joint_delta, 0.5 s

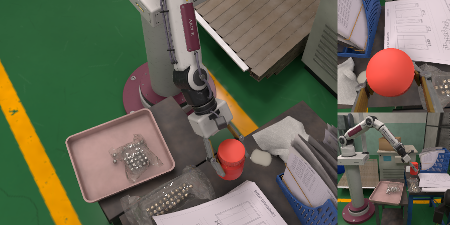R joints -68 57 79 -119 -19 -82, 228 739 104, -6 61 -79, 99 11 0, 74. Camera 613 1122 1233, -25 -46 -85, -84 54 -5

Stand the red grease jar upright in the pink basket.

R500484501466492536490
